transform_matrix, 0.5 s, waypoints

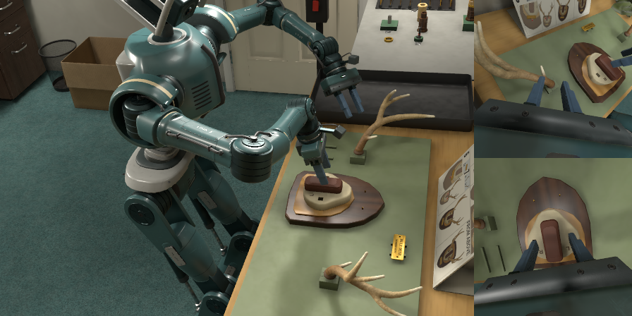R 441 -22 126, 28 5 -96, 9 -100 -2, 60. L 482 226 169, 49 -49 -72, -70 -71 1, 33. Base. Camera 682 -1246 1118, -30 75 -60, 95 30 -10
right matrix: 0.956 0.092 0.279 0.441 0.082 -0.995 0.048 -0.022 0.282 -0.023 -0.959 0.126; gripper: 0.060
left matrix: 0.515 -0.701 0.494 0.482 -0.500 -0.714 -0.491 0.226 0.696 0.006 -0.718 0.169; gripper: 0.033
base: 0.000 0.000 0.000

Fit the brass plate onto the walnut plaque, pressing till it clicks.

right matrix: 0.709 0.570 0.416 0.467 0.449 -0.819 0.356 -0.088 0.544 -0.066 -0.837 0.157
left matrix: 0.515 -0.700 0.495 0.482 -0.501 -0.714 -0.490 0.225 0.696 0.004 -0.718 0.170
